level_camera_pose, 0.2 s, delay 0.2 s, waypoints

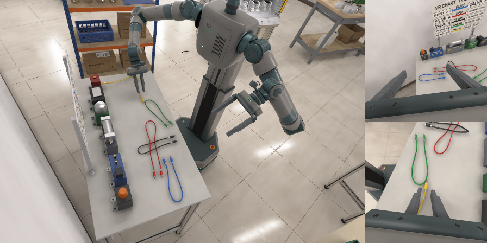R -115 1078 1130, 24 88 -41, -85 -1 -52, 30. L 295 726 619, -72 60 -34, -35 11 93, 128. Base. Camera 1153, 13 76 63, 99 -16 0
R471769532524588459415499448030 L574681405428560466465511593128 B500500500

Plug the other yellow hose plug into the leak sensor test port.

R471772533524588459415500448022 B500499500
